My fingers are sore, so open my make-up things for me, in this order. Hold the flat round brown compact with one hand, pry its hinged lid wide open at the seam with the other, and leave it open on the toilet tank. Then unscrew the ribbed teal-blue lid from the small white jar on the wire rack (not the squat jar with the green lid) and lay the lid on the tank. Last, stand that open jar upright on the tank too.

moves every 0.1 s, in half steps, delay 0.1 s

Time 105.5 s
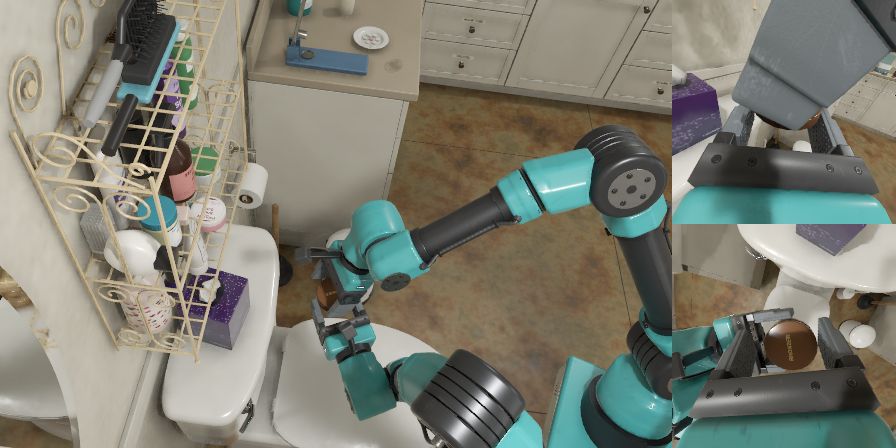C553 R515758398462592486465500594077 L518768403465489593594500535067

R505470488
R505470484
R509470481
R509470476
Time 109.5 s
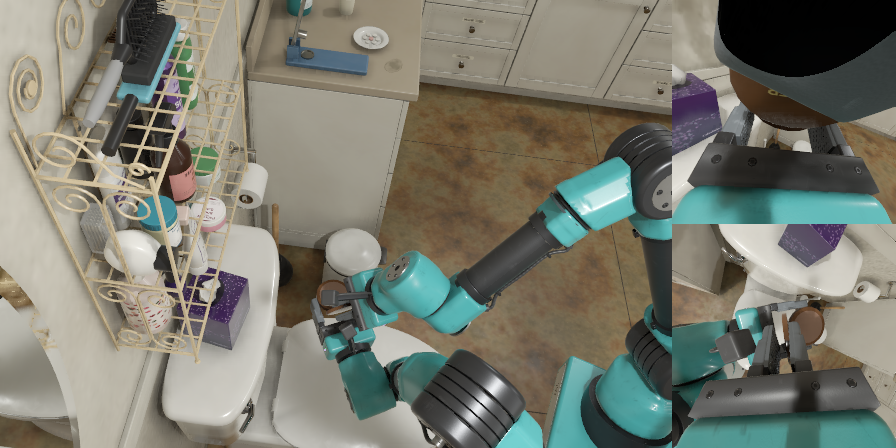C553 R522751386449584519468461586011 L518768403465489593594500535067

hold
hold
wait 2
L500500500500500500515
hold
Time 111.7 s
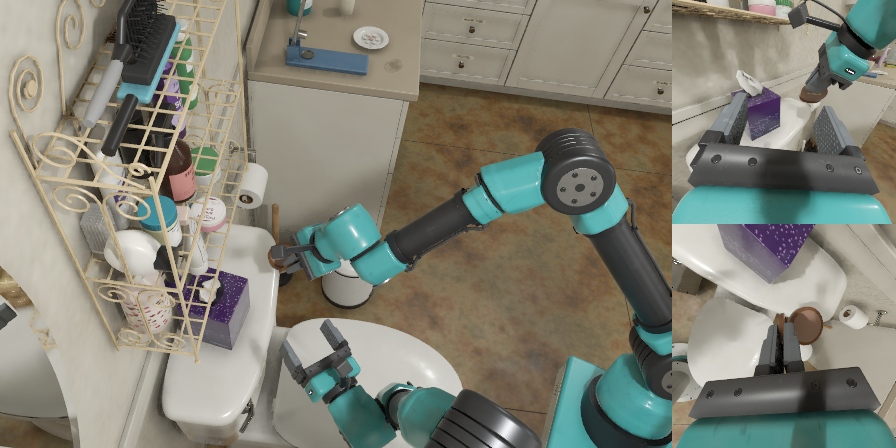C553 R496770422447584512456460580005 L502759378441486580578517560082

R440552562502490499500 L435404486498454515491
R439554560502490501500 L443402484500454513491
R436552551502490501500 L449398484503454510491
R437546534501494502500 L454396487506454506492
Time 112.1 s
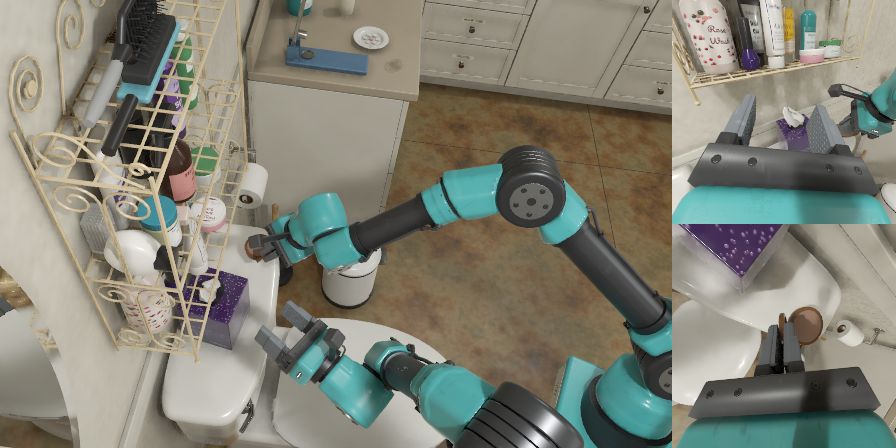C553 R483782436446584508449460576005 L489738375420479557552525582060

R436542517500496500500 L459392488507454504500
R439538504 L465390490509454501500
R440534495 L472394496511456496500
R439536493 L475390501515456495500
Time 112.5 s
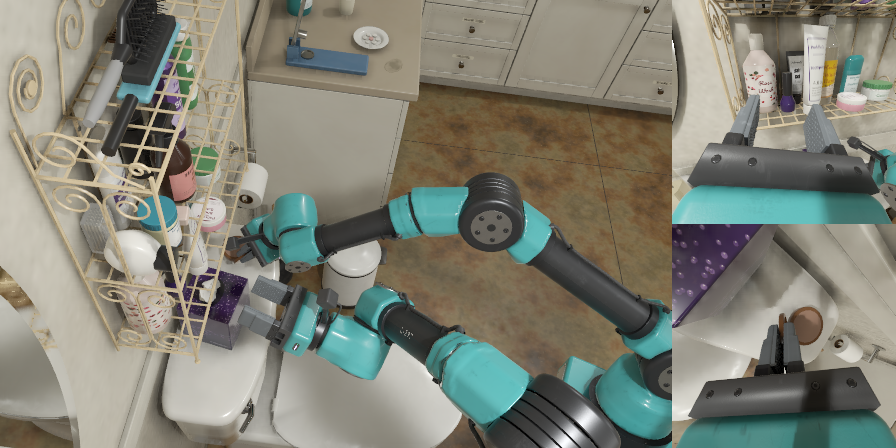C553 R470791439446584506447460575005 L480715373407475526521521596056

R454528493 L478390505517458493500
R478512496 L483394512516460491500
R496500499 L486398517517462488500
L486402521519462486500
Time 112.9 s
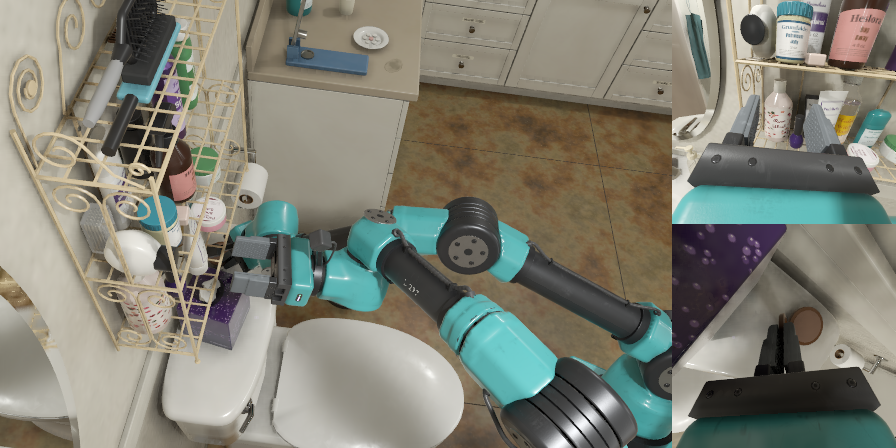C553 R462795438446584506447460575005 L476691374402480493491508599056

L486414523516464483500
L489432524511466482500
L490448522509468483500
L493462517509476487500
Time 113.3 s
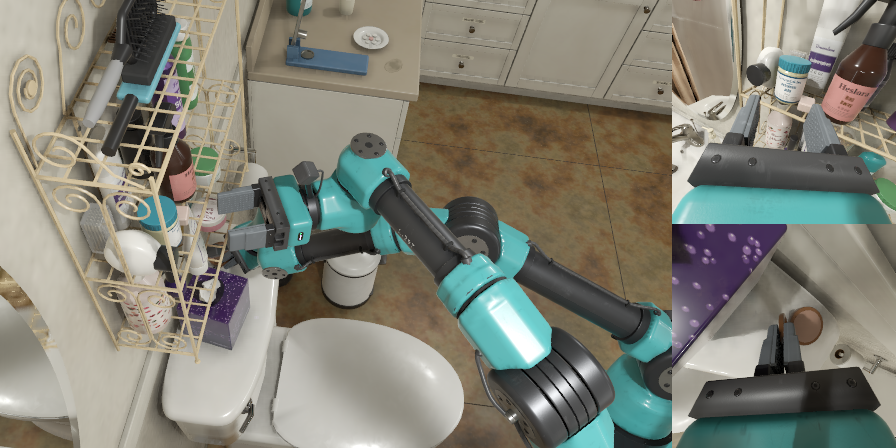C553 R462795438446584506447460575005 L473674379406495465465501594056

L497482509505488494500
L498494501
L500500500500500500500
hold
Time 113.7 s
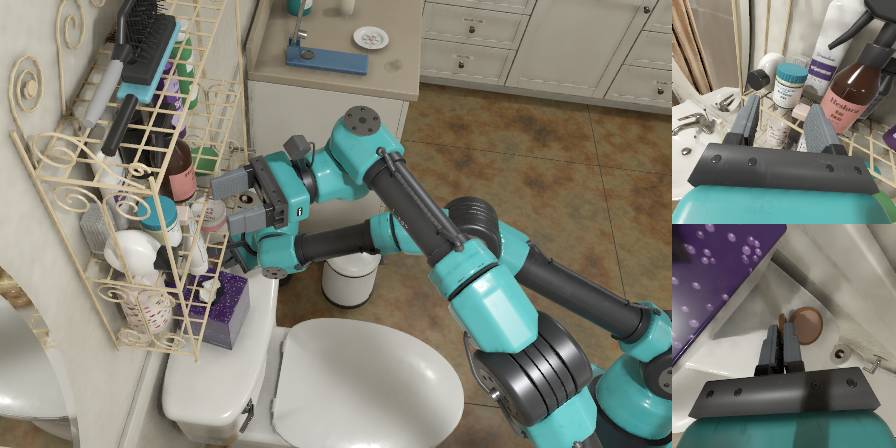C553 R462795438446584506447460575005 L473671381410500457457500590056

hold
R500502500
R500504500
R500508500
R500508500
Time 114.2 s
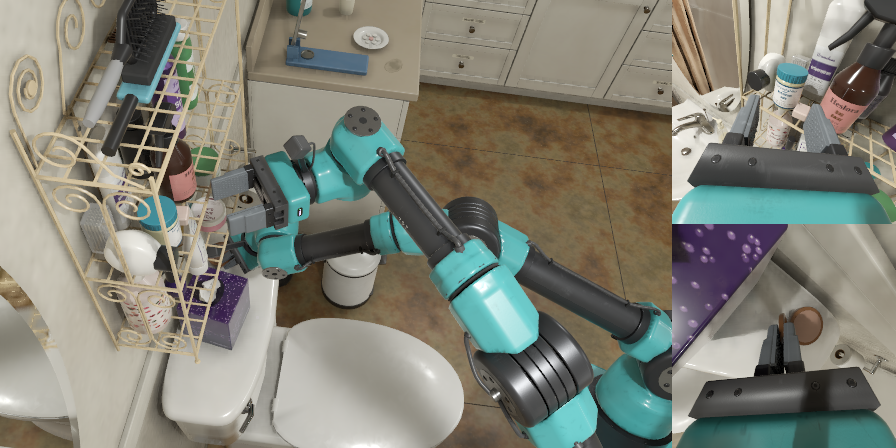C553 R462796438446584506447460575005 L473671381410500457457500591056

R500510500
R500510500
R500500500
hold
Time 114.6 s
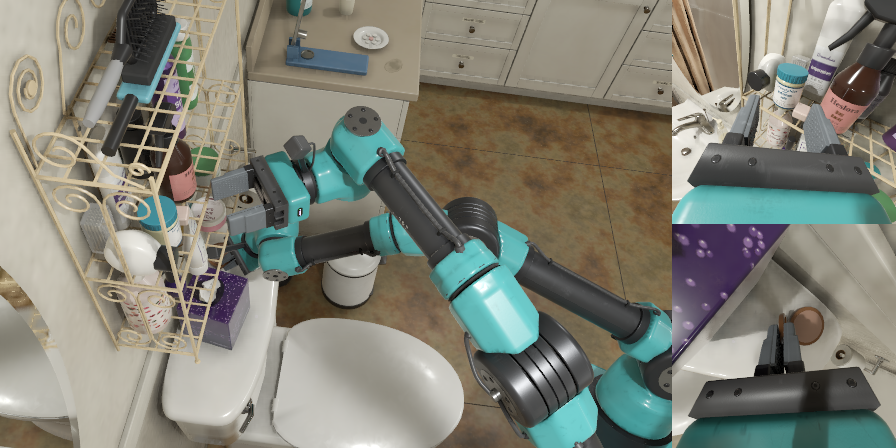C553 R462797438445583507447459575005 L473671381409500457457500591056

hold
hold
hold
hold
R500500500500500500525 L476506497
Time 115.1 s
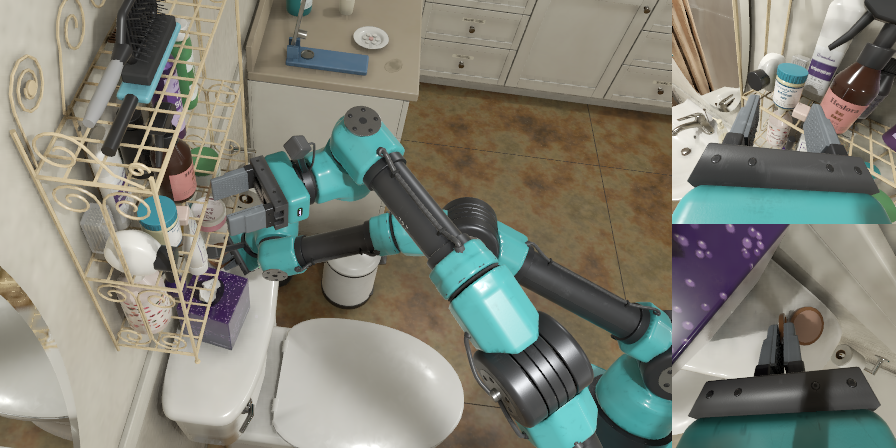C553 R462797438446584507447460575005 L473671381409500457457500591056

R502498501 L451512492
R517490507 L445514490
R533480513 L452508487
R543478516 L459504488
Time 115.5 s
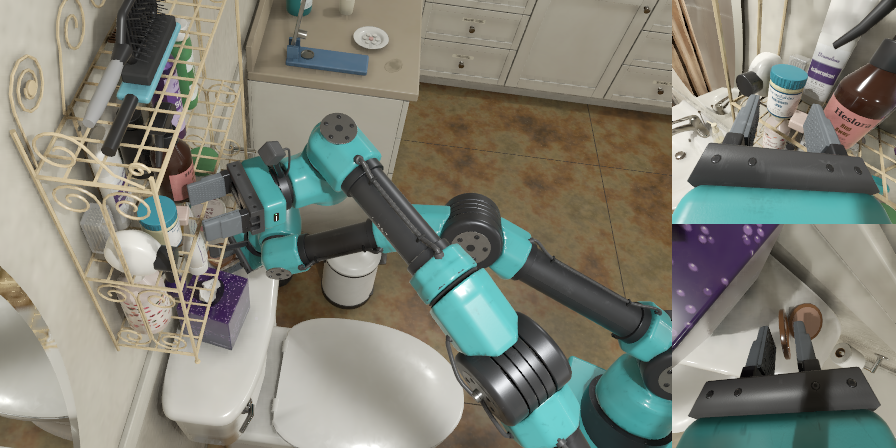C553 R464795439445584507447460575030 L463673379410500457457500590056

R546482515 L466500485
R559484513 L468500485
R569488508 L471500486500502500497
R575490506 L476502489
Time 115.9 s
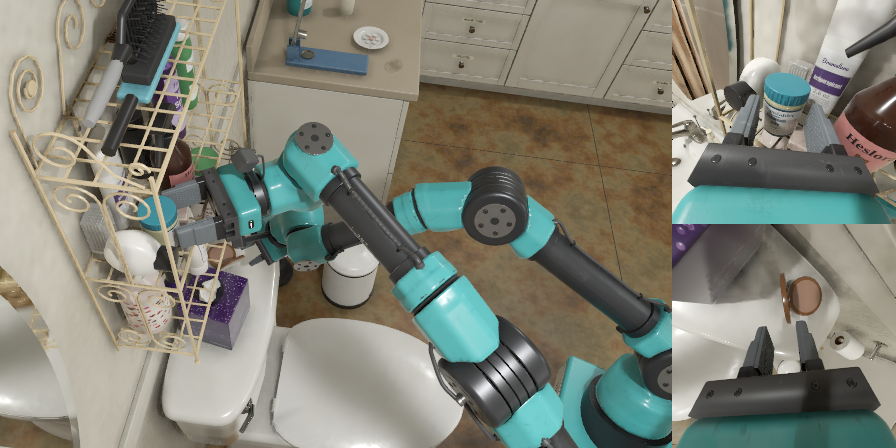C553 R478791442445584507447460575030 L455673376409500458458500591053

R571492506 L480500489
R545496503 L488500495
R515500500
hold
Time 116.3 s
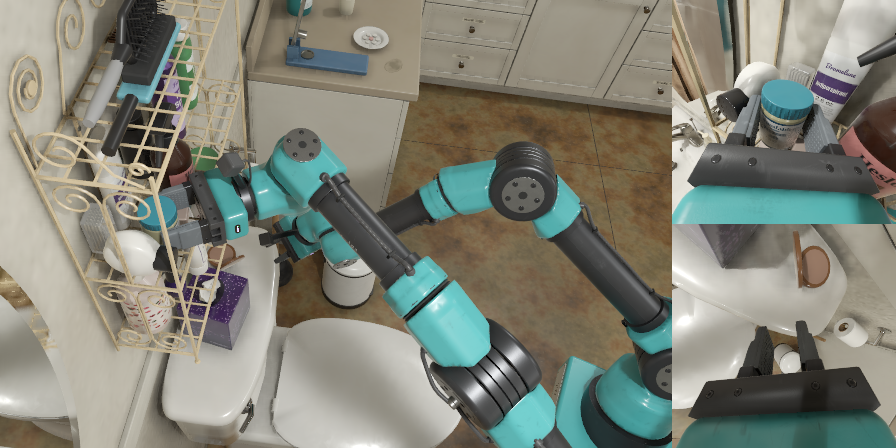C553 R488790443446584507447460575030 L452673374409500458458500591053

hold
hold
L500500500500500500494
hold
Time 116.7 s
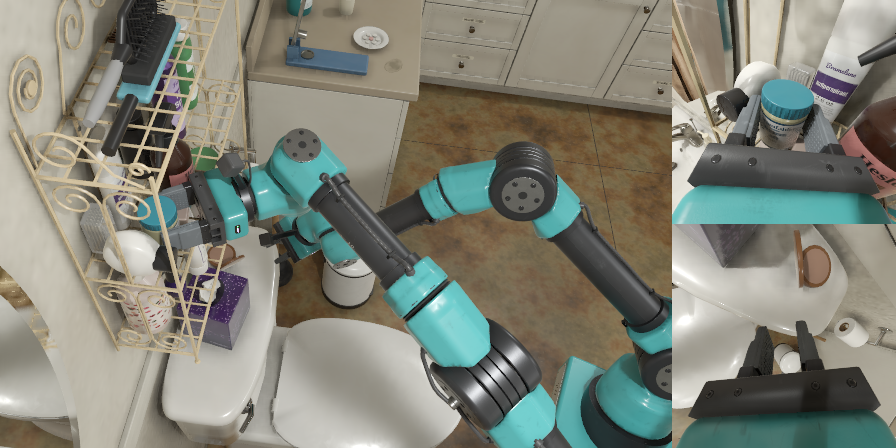C553 R488790443446584507447460575030 L452673375409500458458500591053

L500500500500500500494
hold
L500500500500500500494
hold
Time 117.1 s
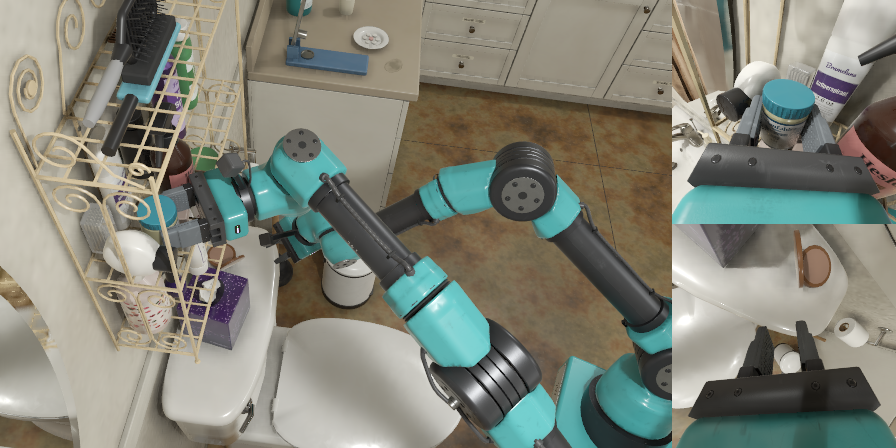C553 R488790443446584507447460575030 L452673375409500458458500591047

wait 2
R518486511484532496538 L506482500
R534474521467566493500 L516466499
R543464524461578495500 L547468496
R542468523463578495500 L573484492
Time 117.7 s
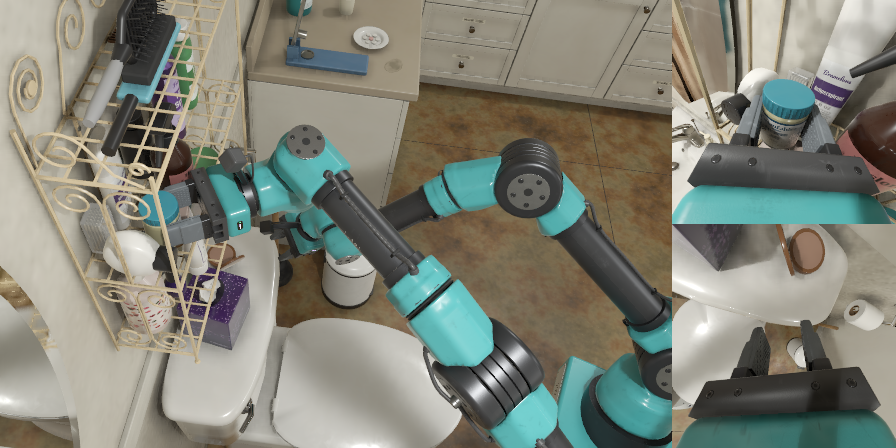C553 R492787445449586509467471590044 L454670374409500458458500591047

R544464522465580494500 L593490488
R545466518467580493500 L595498488
R546462515467580495500 L600502490500502500500
R544460514470580497500 L592514495500506500500
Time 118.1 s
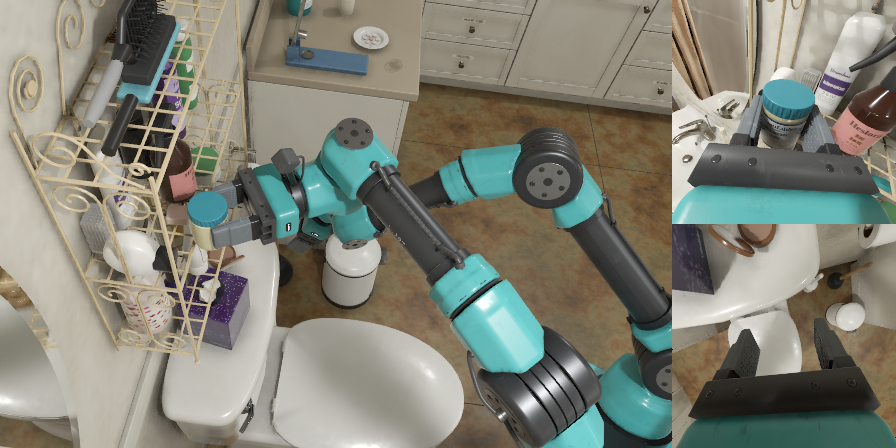C553 R502780450459590513524497597068 L472667372409500459459500591047

R546458513472582496500 L575540506500520500500
R547458511471584494500 L555566517501536498500
R546458507474582496500 L541580523501542498500
R545454503476582497500 L530584524500544500500
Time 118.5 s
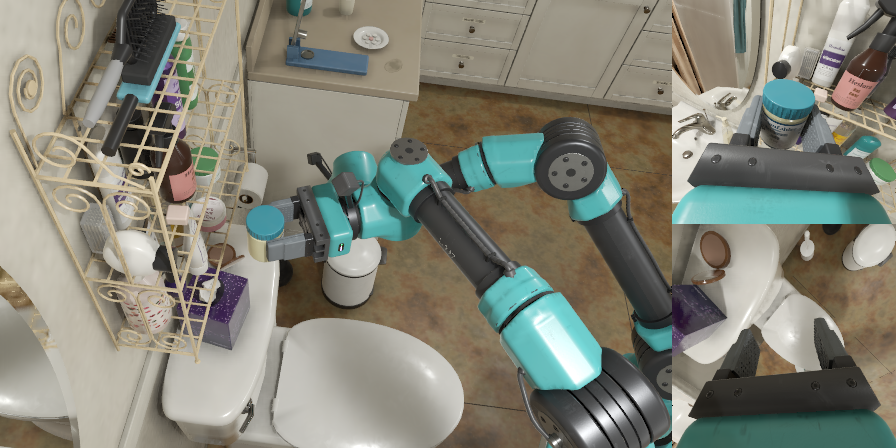C553 R513770452471595514581516556068 L490678374403500477477500597047

R544450501476584497500 L527588527500548500500
R543448497477584494500 L527584527499546498500
R544444493479586494500 L530586529499546498500
R540440486481584493500 L529584527500546500500
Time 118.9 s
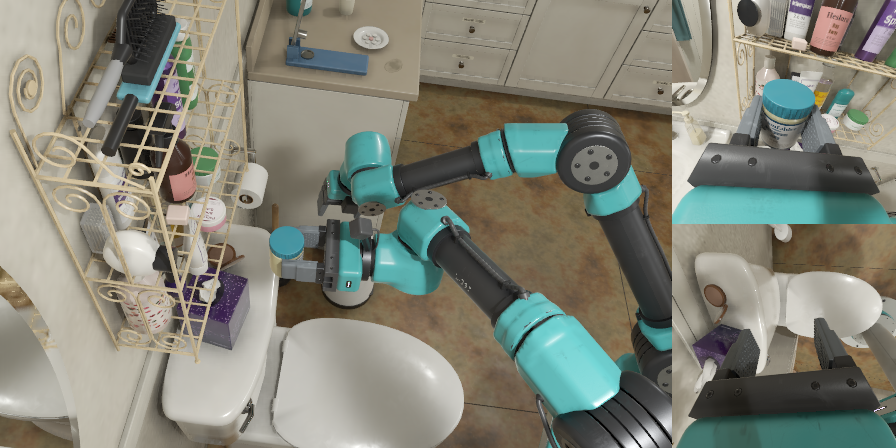C553 R522760452481597512598519502068 L495694379400500508508500600047

R535434477481584493500 L531584526500548500500
R527428467483582493500 L532584528500546500500
R517422447485578492500 L533586527500546500500
R504422430487570491500 L533586525500546500500
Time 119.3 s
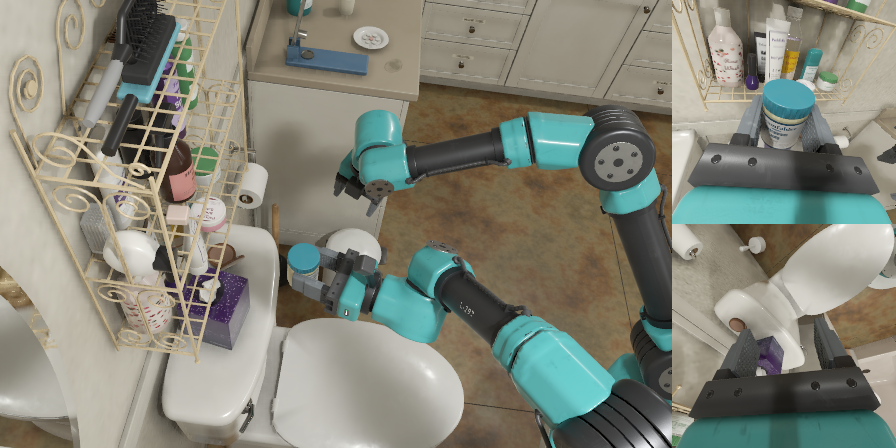C553 R530744445493600506575509435068 L503716386411500546546500589047

R486436414491552492500 L533584525500546500500
R471452406494532494500 L533582525500546500500
R465468398495518497500 L534582523502546499500
R461478395498512499500 L534580523502544499500
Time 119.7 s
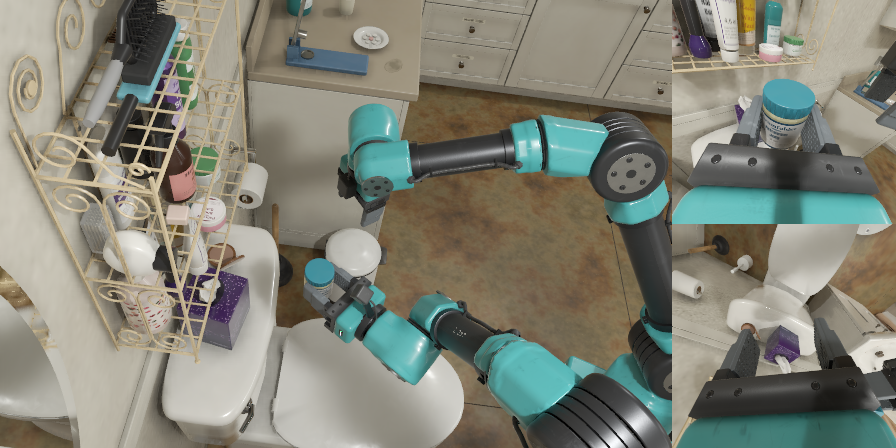C553 R527732429499600501550502413068 L510732390429501570570500571047

R463490392 L521550514501530502500
R463498392499502498500 L506516505
R470504394 L500498500
R473508397
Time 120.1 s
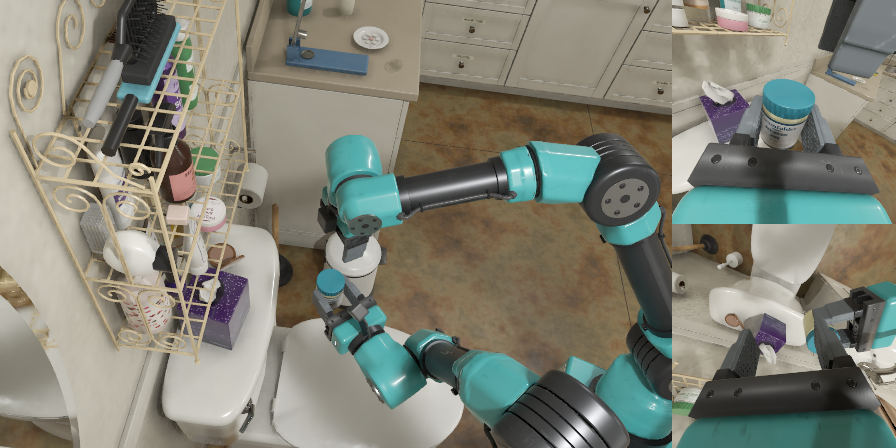C553 R518729403500600500545500411068 L515743393446501584584500554047

R485506438
hold
hold
R498500501
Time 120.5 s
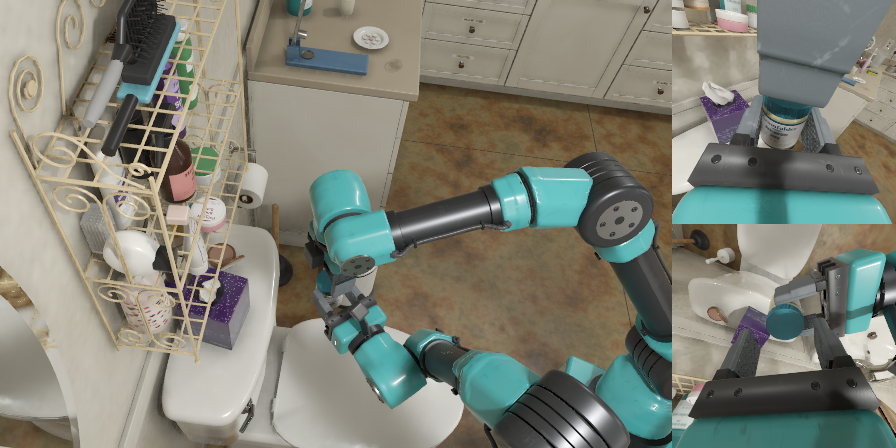C553 R515730392500600500545500411068 L515743393445500584584500555047

L500500500
R500504500500500500497
R502516499
R501530498500500500492
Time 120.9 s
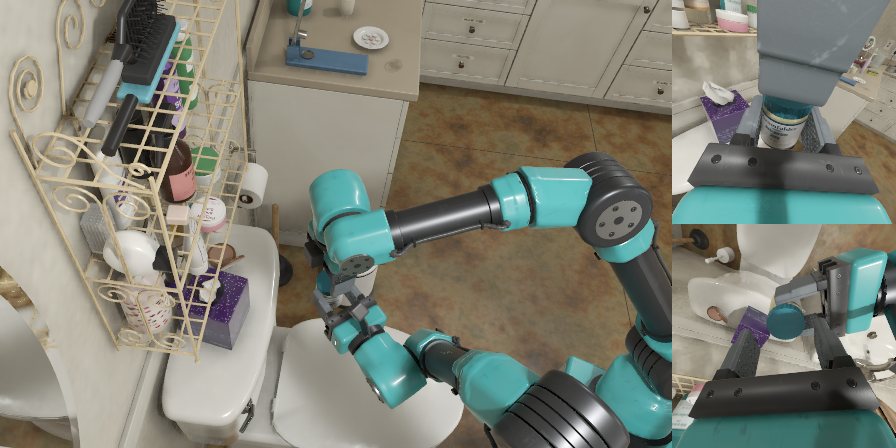C553 R515730392500600500545500411065 L515743393445500584584500555047

R501534498
R502528499
R502514499
R500506500
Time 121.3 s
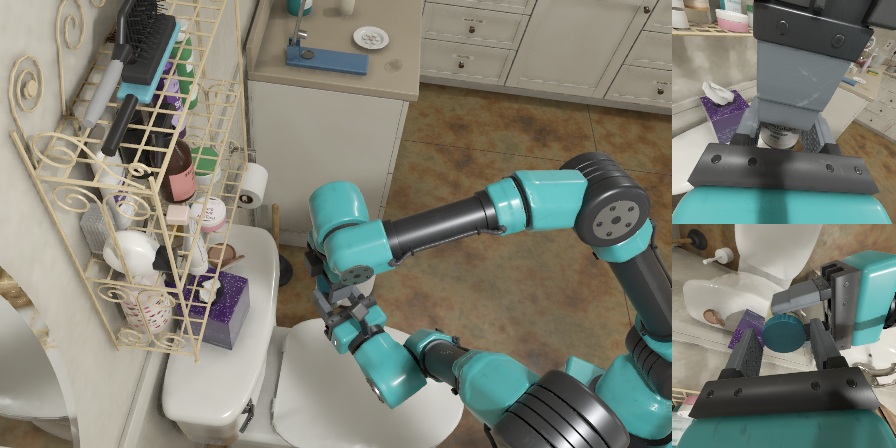C553 R515737392500600500545500411060 L515743393445500584584500555047

hold
R500500500500500500491
R500498500
R500498500500500500491
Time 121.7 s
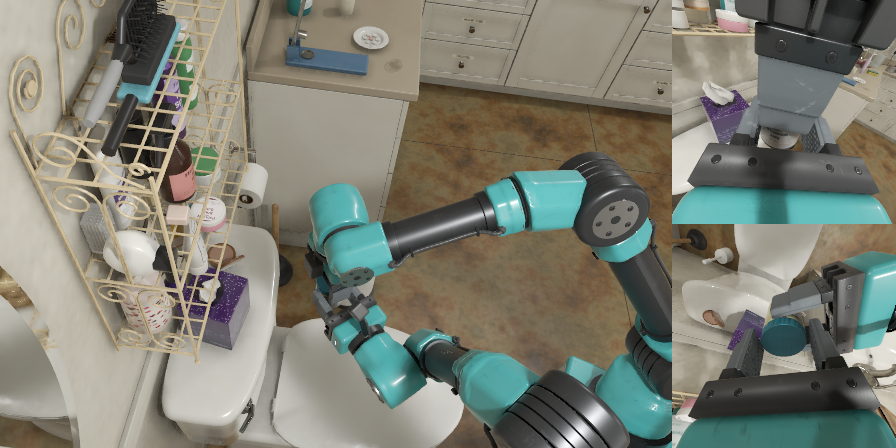C553 R515737392500600500545500411054 L515743393445500584584500555047

hold
R500500500500500500491
hold
hold
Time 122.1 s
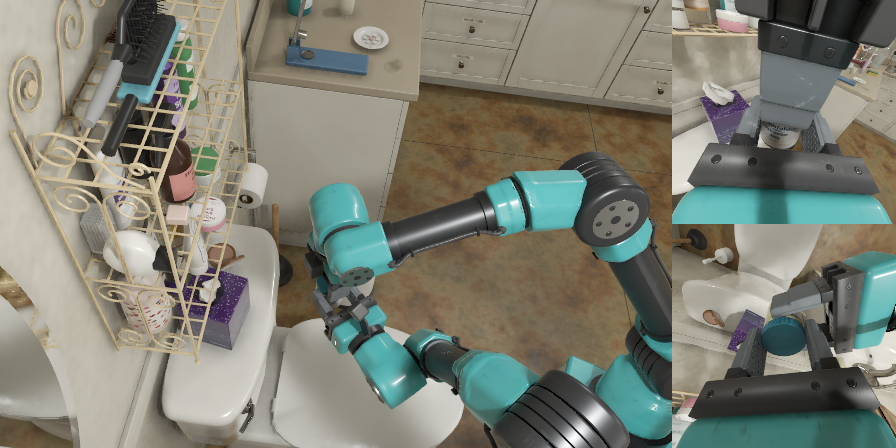C553 R515737392500600500545500411049 L515743393445500584584500555047

L500500500500500500510
L500500500500500500509
hold
hold
L499504502
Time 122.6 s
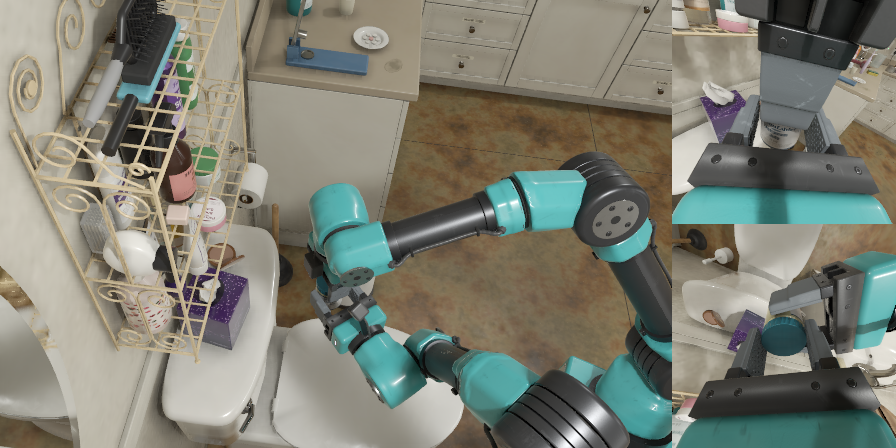C553 R515737392500600500545500411049 L515743393445500584584500555056

L495512506
L494514508
hold
hold
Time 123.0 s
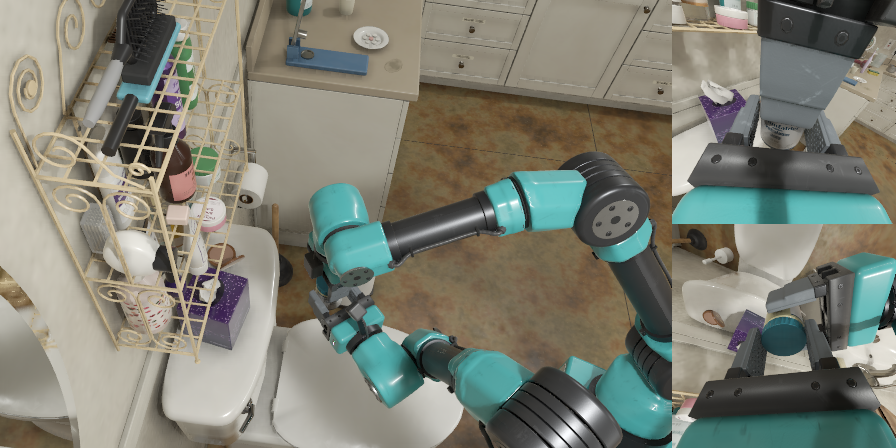C553 R515737392500600500545500411049 L514745394445500584584500555056

L500500500500500500460
L500500500500500500460
L500500500500500500460
L500500500500500500460
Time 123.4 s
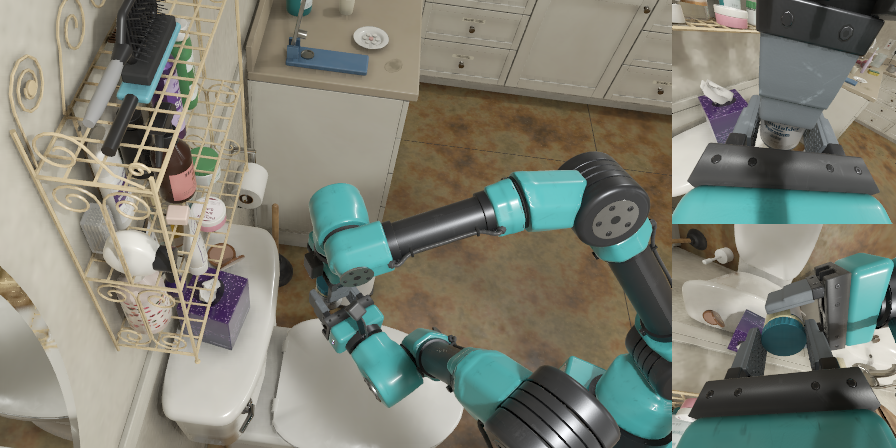C553 R515737392500600500545500411049 L514745395445500584584500555047

L500500500500500500490
R500500500500490500500 L500500500500500500490
R500500500500472500500 L500500500500500500490
R500498500500440500500
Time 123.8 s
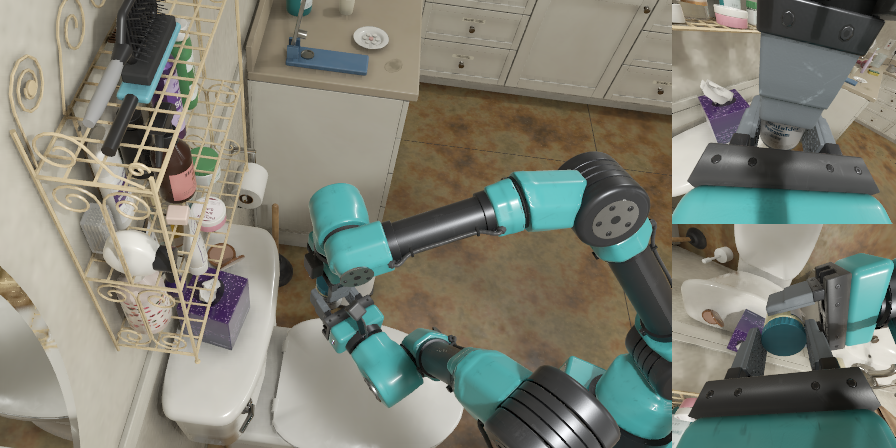C553 R515737392500600500547500412049 L514745395445500584584500555047

R500498500500410500500
R500498500500396500500
R500500500500396500500
R500500500500396500500
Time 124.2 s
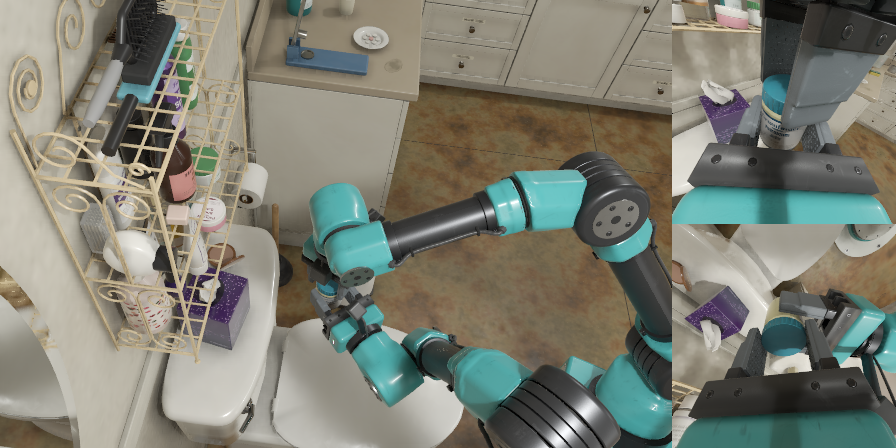C553 R515737392500600500588500452049 L514745395445500584584500555047

R500500500500398500500
R500498500500396500500
R500498500500396500500
R500498500500398500500
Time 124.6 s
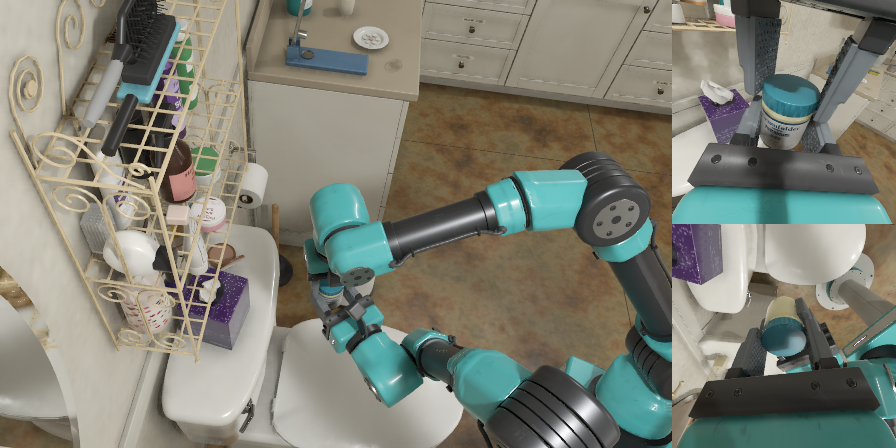C553 R515737392500600500596500529049 L514745395445500584584500555047

R498500501500398500500
R498500501500398500500
R500500500500396500500
R500498500500398500500 L502500499
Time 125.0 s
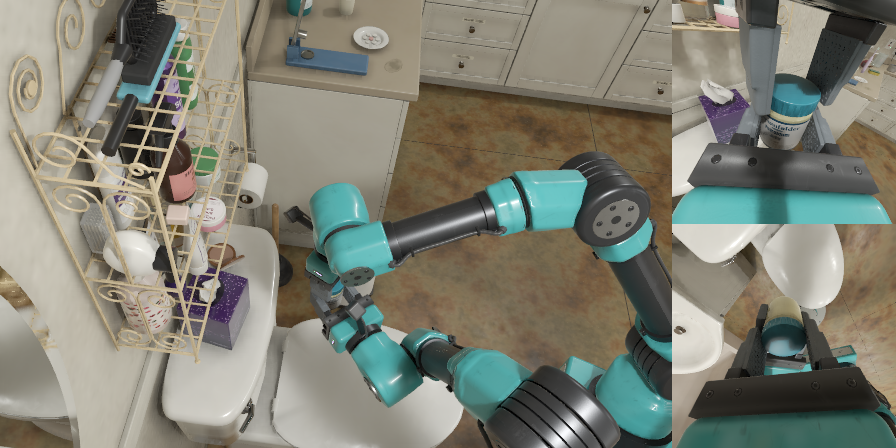C553 R515737392500600500548500588049 L514745395445500584584500555047

R500500500500396500500
R498500501500398500500
R498498501500398500500
R500498500500396500500
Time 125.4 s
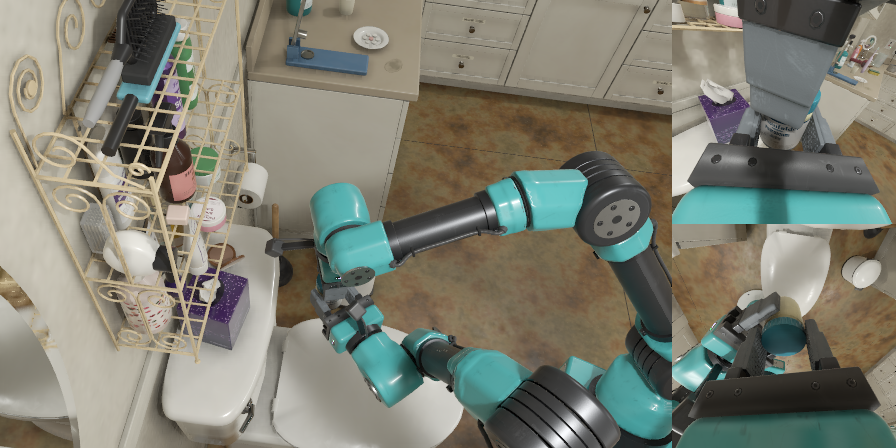C553 R515737392500600500473500596049 L514745395445500584584500555047

R500498500500398500500
R500500500500398500500
R498500501500396500500
R500500500500396500500
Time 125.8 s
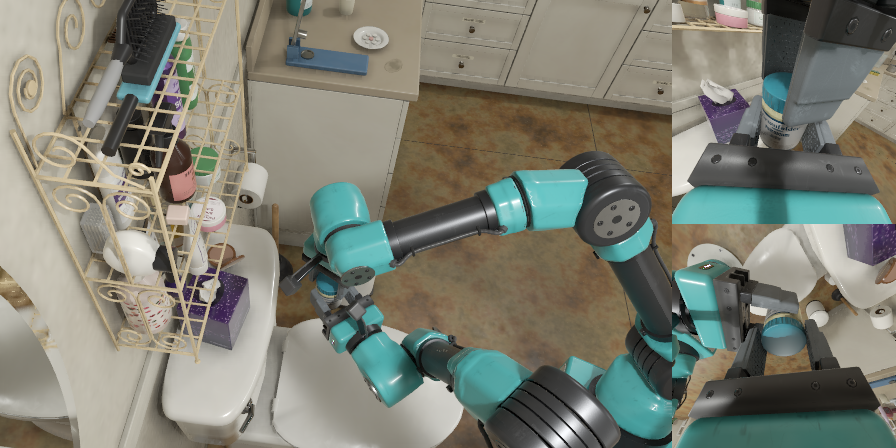C553 R515737392500600500413500549049 L514745395445500584584500555047

R500500500500396500500
R500498500502396499500
R500498500502398499500
R500500500500398500500
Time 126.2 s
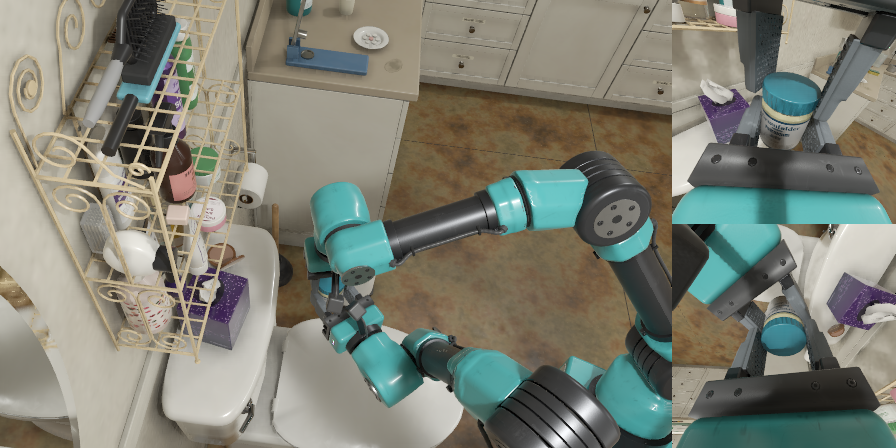C553 R515736392500600500404500473049 L514745395445500584584500555047

R500500500500396500500
R500500500500398500500
R500500500501398498500
R500500500501396498500
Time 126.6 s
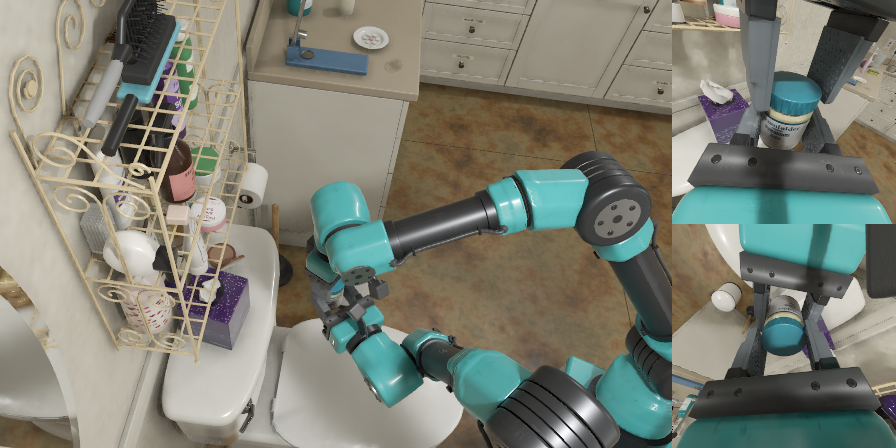C553 R515736392499600500459500409049 L514745395445500584584500555047

R500496500500426500500
R500492500500466500500
R500492500500492500500
hold
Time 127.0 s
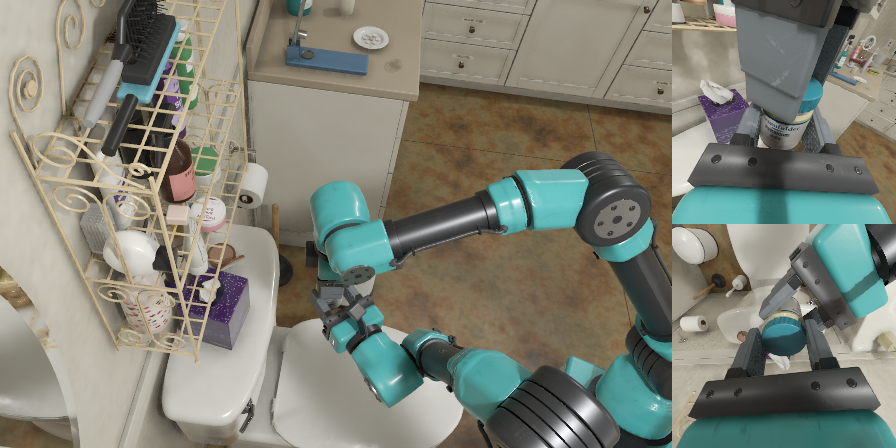C553 R515735392500600500502500400049 L514745395445500584584500555047

hold
hold
R500484500
R500472506500506500500
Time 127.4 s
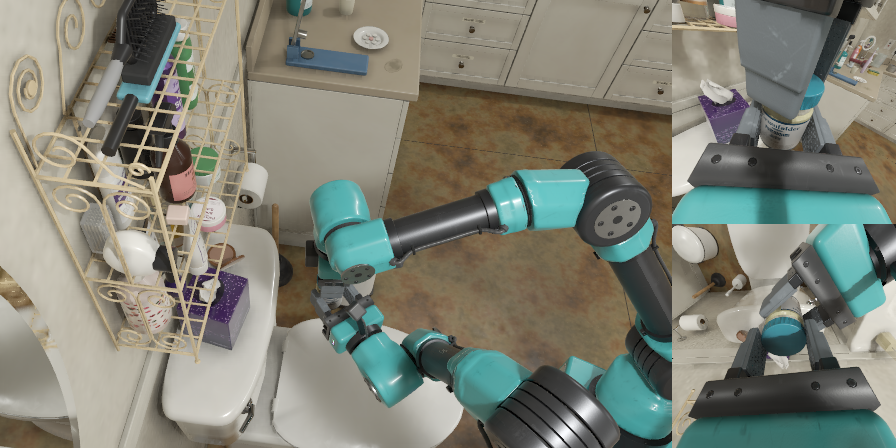C553 R515735392500600500502500400049 L514745395445500584584500555047

R498482540500536500500
R496502575499568502500
R494520583499582502500
R493528580501586502500 L497502497500498500500
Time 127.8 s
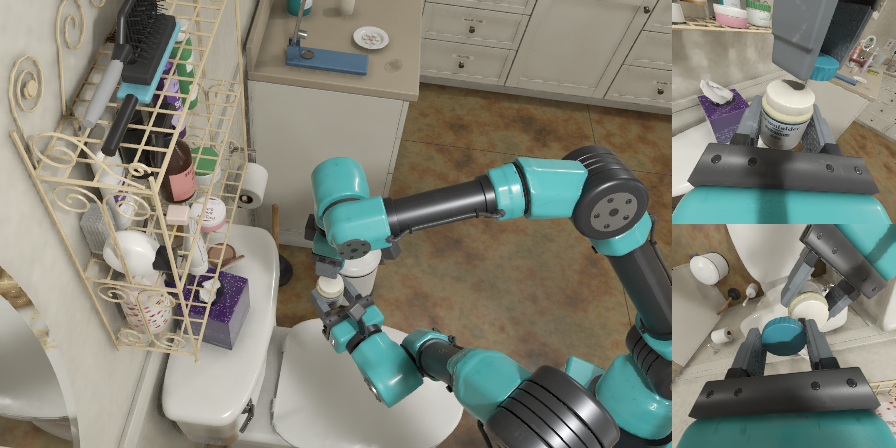C553 R515732402499600500468499405049 L514745395445500584584500555047

R491540572500586500500 L482524489500486500500
R490546564501586502500 L468544478500472500500
R487556559501586502500 L461556474500466500500
R487558552501586502500 L462554472500464500500
